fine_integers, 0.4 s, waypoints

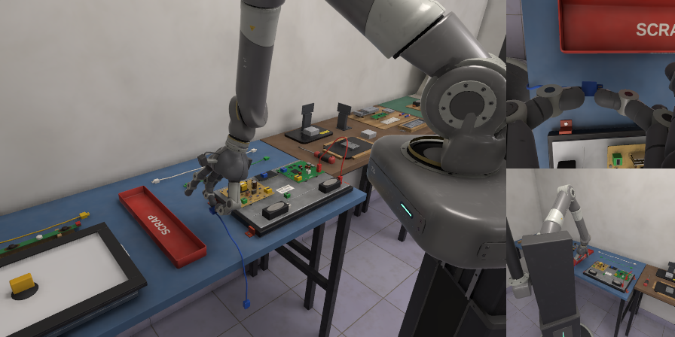R 457 -301 909, 32 12 -94, 51 -86 7, 10, tips 0 -19 158, 30 95 176, 0 14 161, -30 95 176. Base. Camera 436 501 1447, -9 -88 -46, -100 9 3
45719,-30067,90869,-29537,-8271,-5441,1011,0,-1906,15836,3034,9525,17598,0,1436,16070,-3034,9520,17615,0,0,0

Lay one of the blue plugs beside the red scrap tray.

49295,-35574,83492,-28647,-8013,-9072,0,0,-1359,15534,3034,9514,17575,0,599,15640,-3034,9557,17548,0,0,-2
